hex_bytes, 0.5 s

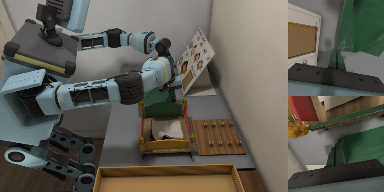R 102 681 914, 18 98 -1, -98 18 2, 2. L 96 690 1145, 12 99 -1, -99 12 2, 2. Base. Camera 1527, -4 58 81, 100 7 0

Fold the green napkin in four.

80B98F7B28937FE817FFF81294A7FB79F7ED7FFFE0800800800
